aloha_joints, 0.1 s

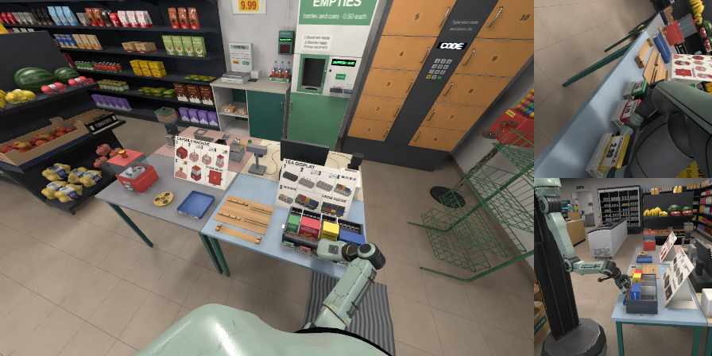R joints -6 11 91 43 -99 -116, 527 188 47, 32 20 -93, -54 84 -1, 30, tips 19 22 149, 19 88 150, 8 54 76, -13 52 68. Torso joints 666. Base. Head 51 43. Camera 82 64 896, 46 57 -68, 78 -63 0
[-0.106, 0.198, 1.583, 0.742, -1.727, -2.028, 0.26, 0.019, 0.022, 0.149, 0.019, 0.088, 0.150, 0.008, 0.054, 0.076, -0.013, 0.052, 0.068, 0.666, 0.000, 0.000, 0.000, 0.894, 0.752]

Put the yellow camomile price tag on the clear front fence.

[-0.107, 0.198, 1.583, 0.741, -1.728, -2.027, 0.26, 0.019, 0.021, 0.149, 0.019, 0.088, 0.150, 0.008, 0.055, 0.076, -0.013, 0.051, 0.068, 0.666, 0.000, 0.000, 0.000, 0.893, 0.752]
